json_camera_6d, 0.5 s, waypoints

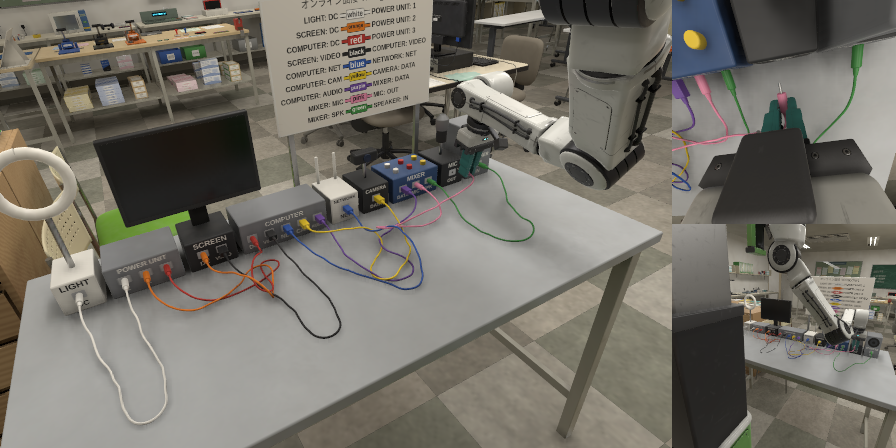R 348 -144 1127, -4 74 68, 88 -30 38, 11. Base. Camera 1371, -7 -85 -53
{"arm": {"position": [0.348, -0.144, 1.127], "rotation": [-0.482, -0.605, 0.633, 0.875, -0.301, 0.379], "gripper": 0.011}, "base": [0.000, 0.000, 0.000]}

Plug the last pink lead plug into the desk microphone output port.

{"arm": {"position": [0.344, -0.131, 1.155], "rotation": [-0.480, -0.609, 0.632, 0.877, -0.306, 0.371], "gripper": 0.000}, "base": [0.000, 0.000, 0.000]}
